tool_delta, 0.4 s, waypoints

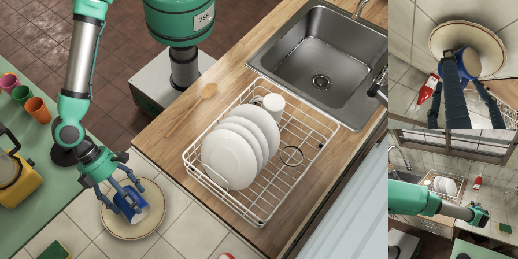R -223 1013 338, 48 77 -43, -49 64 59, 99. Camera 1075, -3 86 51, 100 3 0

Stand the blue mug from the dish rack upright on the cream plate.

R500501519445514493500
